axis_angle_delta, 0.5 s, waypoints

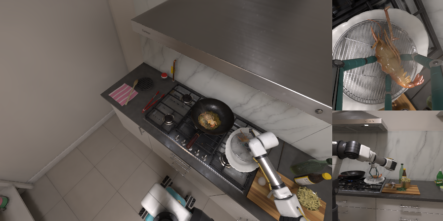R 653 -209 98, 31 -4 -95, 42 -89 17, 58, tips 0 -35 199, 36 19 199, -25 17 199. Base. Camera 33 35 1074, 42 34 -84, 63 -78 -1

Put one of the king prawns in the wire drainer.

position: 0.0 0.0 0.1; rotation: 0.39 -0.92 -0.01 0.1; gripper: 6.0; thumb: 0.0 -0.1 0.0; index: 0.1 0.0 0.0; middle: -0.1 0.1 0.0
base: 0.0 0.0 0.0
